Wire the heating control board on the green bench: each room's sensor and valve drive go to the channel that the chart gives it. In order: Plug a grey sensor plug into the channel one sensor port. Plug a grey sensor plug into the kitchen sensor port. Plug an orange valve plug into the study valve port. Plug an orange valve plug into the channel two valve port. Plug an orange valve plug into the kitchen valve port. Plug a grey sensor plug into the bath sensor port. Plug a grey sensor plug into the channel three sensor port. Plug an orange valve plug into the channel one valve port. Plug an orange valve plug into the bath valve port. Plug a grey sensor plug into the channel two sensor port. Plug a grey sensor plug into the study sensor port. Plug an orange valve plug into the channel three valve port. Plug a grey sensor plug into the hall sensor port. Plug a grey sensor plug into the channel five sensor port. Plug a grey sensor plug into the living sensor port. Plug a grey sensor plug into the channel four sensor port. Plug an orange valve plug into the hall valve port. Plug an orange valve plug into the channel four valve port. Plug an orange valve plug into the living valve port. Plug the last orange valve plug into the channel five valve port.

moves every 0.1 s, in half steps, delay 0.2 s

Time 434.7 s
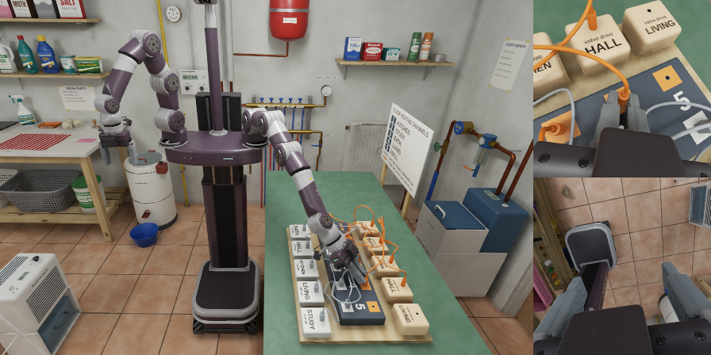C529 R361631505500600500400500499094e386526548 L579691418561568458443500418012e520613493

L502502499500500500500
L500500500
L500500500502498499500
hold
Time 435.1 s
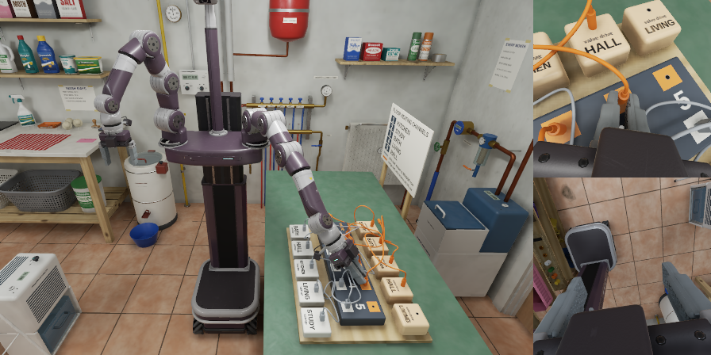C529 R361631505500600500400500499094e386526548 L579691418560568458443500418012e520613494

hold
hold
hold
L498500501497496499500
hold
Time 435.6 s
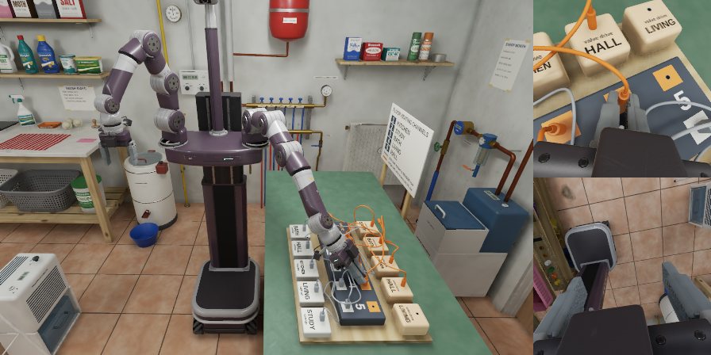C529 R361631505500600500400500499094e386526549 L579691418560568459443501418012e520613493

L498498501
hold
L498502501
L498506501
L498510504
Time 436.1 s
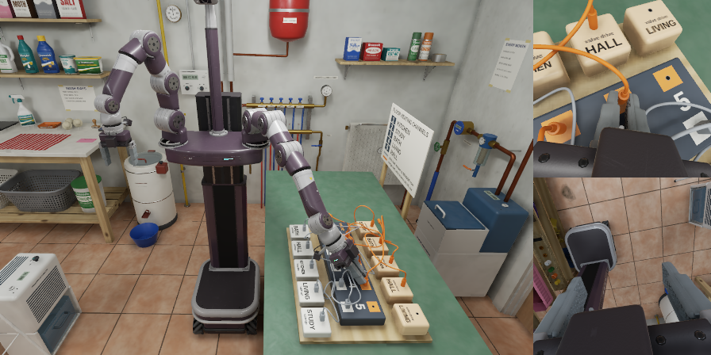C529 R361631505500600500400500499094e386526549 L579691418560568459444500417012e520612493

L498514504
L498516504
L496520505
hold
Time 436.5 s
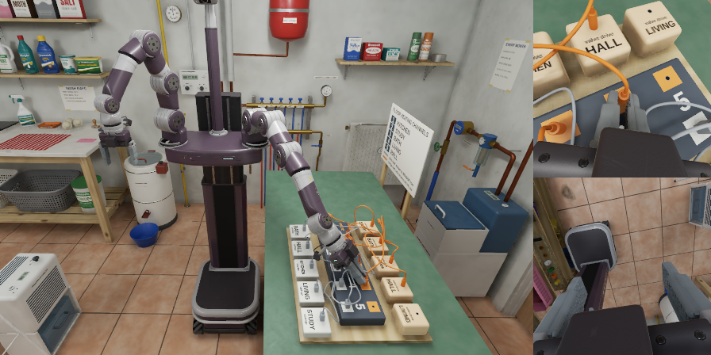C529 R361631505500600500400500499094e386526549 L579691418561567458444499417012e520614494

hold
L498520504
hold
L498518504502500503500
